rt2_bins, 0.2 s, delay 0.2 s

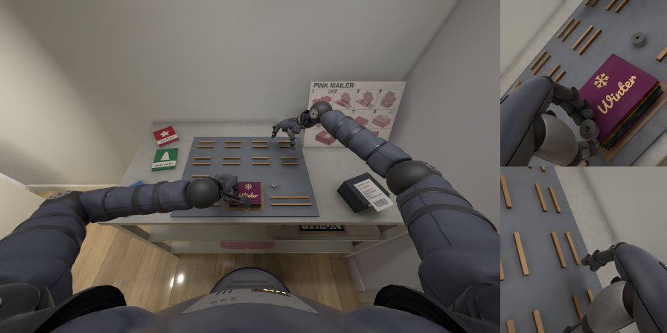R 679 -151 90, 1 1 -100, 71 70 2, 96, tips 15 -9 124, 24 102 126, 6 102 125, -10 40 66, -21 39 59. L 411 68 74, 0 0 -100, -96 28 0, 23, tips 15 -28 124, 24 -66 125, 7 -65 125, -10 -40 66, -22 -39 60. Base. Head 0 52. Camera 125 0 615, 61 0 -79, 0 -100 0

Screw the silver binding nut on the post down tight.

0 128 128 128 128 128 128 0 128 128 128 128 128 128 128 128 128 128 128 128 128 128 128 127 128 128 129 128 152 239 129 121 126 127 127 127 128 128 127 128 128 126 129 127 126 128 128 128 128 128
